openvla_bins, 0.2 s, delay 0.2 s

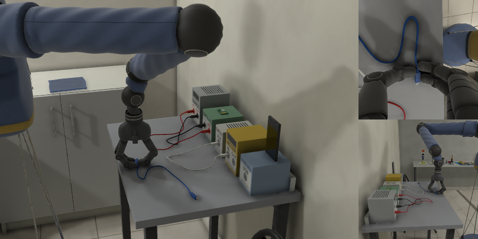R -153 161 1540, 0 90 44, -100 2 -5, 5, tips 0 -16 159, 15 8 160, -15 15 160. Camera 778, 0 -91 -41

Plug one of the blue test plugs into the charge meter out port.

133 115 120 126 131 122 0 128 128 128 128 128 128 128 128 128
